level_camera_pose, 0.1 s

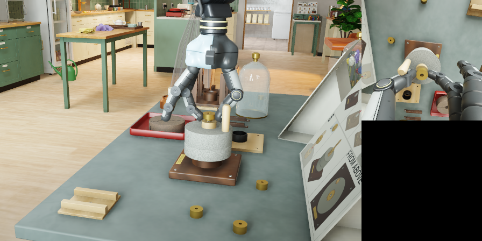R 71 250 871, 0 100 0, -99 0 17, 22, tips 0 -23 175, 30 95 176, 0 22 177, -30 99 175. Camera 1190, 1 30 96, 100 -2 0
R518562468500600500401500517022t500500500i500500500m500500500r500500500

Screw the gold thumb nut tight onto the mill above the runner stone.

R518562468500600500414500551007t500529486m500456476
